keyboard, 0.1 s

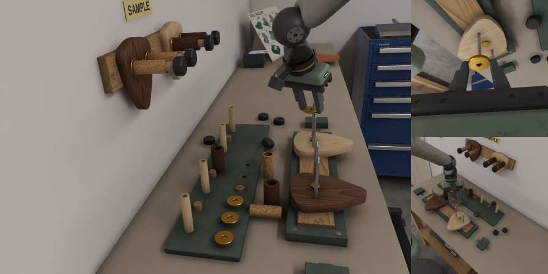R 232 311 797, 30 90 30, -71 0 70, 36. Base. Camera 482, -4 42 91, 100 9 0

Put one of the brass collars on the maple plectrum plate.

> d4 f2 w5 x10
